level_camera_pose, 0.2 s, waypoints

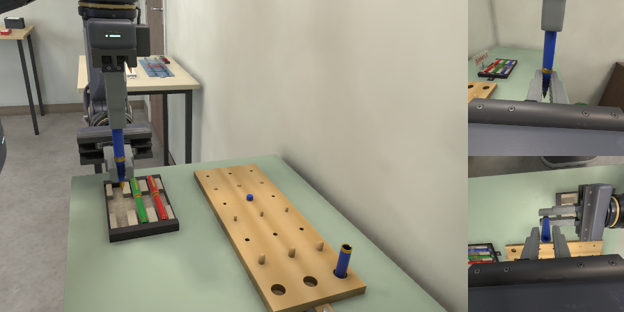R -144 160 440, 0 100 -1, -36 0 93, 19. L -144 239 438, 36 0 -93, -93 1 -36, 10. Base. Camera 374, 3 43 90, 100 -6 0
R464540360500600499464500593019 L464560359536500407407501464010 B500500500

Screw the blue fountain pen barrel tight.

R464540360499600500439499579019 L464560359536500407407501464000
